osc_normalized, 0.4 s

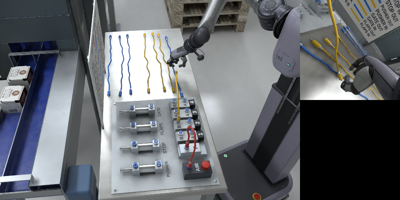R 346 -363 44, -2 -4 -100, 88 -48 0, 9, tips 14 24 90, 15 55 91, 6 37 62, -8 34 55. Base. Camera 883 505 893, -29 -62 -73, -91 42 -1

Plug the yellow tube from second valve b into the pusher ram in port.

[0.007, 0.006, -0.162, 0.001, 0.003, -0.014, 0.73, 0.000, -0.007, 0.001, 0.001, 0.007, 0.007, 0.000, 0.000, 0.007, 0.000, 0.000, 0.000, 0.000, 0.000, 0.000]
